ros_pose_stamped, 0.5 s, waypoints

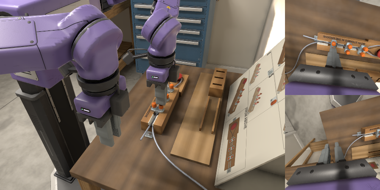R 421 -279 143, 0 0 -100, 0 100 0, 18. L 451 -62 82, 0 0 -100, -4 100 0, 0. Base. Camera 623 -520 472, -36 71 -60, 91 42 -5
right_pose: {position: {x: 0.4208, y: -0.2794, z: 0.1429}, orientation: {x: 0.000, y: -1.000, z: 0.001, w: 0.002}}
right_gripper: {position: 0.0183}
left_pose: {position: {x: 0.4508, y: -0.0615, z: 0.0821}, orientation: {x: -0.019, y: 1.000, z: 0.001, w: 0.001}}
left_gripper: {position: 0.0000}
base: {forward: 0.0000, left: 0.0000, turn_left: 0.000}

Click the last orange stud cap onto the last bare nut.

right_pose: {position: {x: 0.4206, y: -0.2792, z: 0.1429}, orientation: {x: 0.000, y: -1.000, z: 0.001, w: 0.002}}
left_pose: {position: {x: 0.4509, y: -0.0612, z: 0.0760}, orientation: {x: -0.019, y: 1.000, z: 0.001, w: 0.000}}
left_gripper: {position: 0.0003}
